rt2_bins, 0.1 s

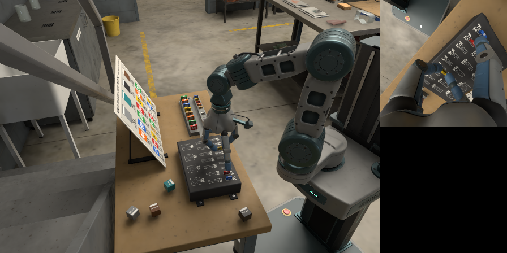R 368 -170 86, 0 -1 -100, 96 -27 0, 14, tips 0 -16 156, 98 0 156, 0 17 157, -98 0 156. Base. Camera 760 437 745, -33 -71 -62, -89 46 -5

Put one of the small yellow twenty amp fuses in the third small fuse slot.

0 132 141 127 128 128 128 254 128 128 128 128 128 128 128 128 128 128 128 128 128 128 128
